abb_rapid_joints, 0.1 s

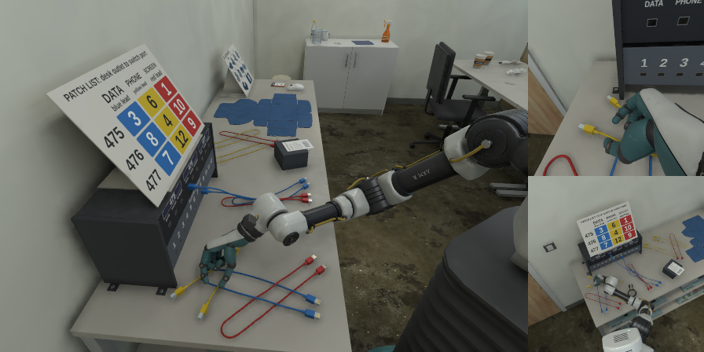R joints 6 37 95 29 -47 65, 542 -425 45, 46 45 -77, 70 -71 0, 14, tips 15 26 124, 15 67 126, 6 43 74, -10 40 66, -21 39 60. Torso joints 376. Base. Camera 647 26 683, -39 -71 -58, -87 48 0
MoveAbsJ [5.5,37.1,95.1,28.7,-46.7,65.1], vmax, fine, tool0;
g_MoveTo 13.9;
Set_thumb [15.1,26.4,124.0];
Set_index [15.2,67.3,125.6];
Set_middle [6.5,43.1,74.1];
Set_ring [-9.7,40.0,65.8];
Set_little [-21.3,39.2,59.6];
Set_torso [376.4];
Set_base [0.0,0.0,0.0];

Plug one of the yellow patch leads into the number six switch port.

MoveAbsJ [7.4,36.3,93.9,29.8,-48.8,64.3], vmax, fine, tool0;
g_MoveTo 12.2;
Set_thumb [15.0,28.4,124.5];
Set_index [15.2,64.2,125.6];
Set_middle [6.4,43.2,74.3];
Set_little [-21.2,39.2,59.7];
